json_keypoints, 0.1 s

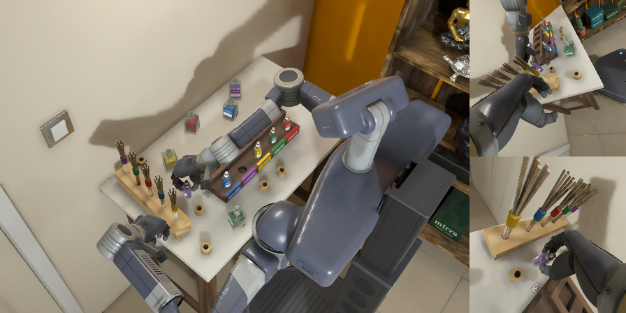R 475 124 86, 1 0 -100, 89 45 0, 20, tips 15 29 124, 24 65 125, 6 64 125, -10 41 56, -22 42 51. L 382 340 141, 0 0 -100, -26 96 0, 41, tips 15 -19 124, 24 -75 125, 6 -75 125, -10 -40 66, -21 -39 60. Base. Camera -169 692 1382, 38 -47 -80, -77 -64 1
{"right": {"points": [474.0, 123.7, 205.7, 456.7, 114.6, 85.6, 492.8, 132.6, 85.8], "thumb": [14.9, 29.4, 124.2], "index": [24.2, 64.9, 125.4], "middle": [6.3, 64.4, 124.8], "ring": [-9.6, 41.4, 56.4], "little": [-21.7, 41.7, 51.2]}, "left": {"points": [381.9, 340.7, 261.4, 373.8, 369.6, 141.3, 389.8, 310.8, 141.5], "thumb": [15.1, -18.8, 124.3], "index": [24.1, -74.8, 125.4], "middle": [6.1, -74.7, 124.9], "ring": [-9.6, -39.9, 66.2], "little": [-21.4, -39.0, 59.8]}, "base": [0.0, 0.0, 0.000]}

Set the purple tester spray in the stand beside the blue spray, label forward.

{"right": {"points": [440.1, 115.0, 224.4, 430.9, 106.9, 104.4, 450.4, 122.8, 104.4], "thumb": [15.9, 39.3, 121.8], "index": [23.4, 59.5, 124.0], "middle": [6.0, 60.0, 123.7], "ring": [-10.6, 42.3, 55.8], "little": [-21.5, 41.7, 51.0]}, "left": {"points": [381.9, 340.5, 261.5, 373.7, 369.5, 141.4, 389.8, 310.5, 141.6], "thumb": [15.2, -18.9, 124.3], "middle": [6.1, -74.8, 124.8], "ring": [-9.6, -40.0, 66.4], "little": [-20.8, -39.2, 59.0]}, "base": [-0.2, 0.1, 0.000]}
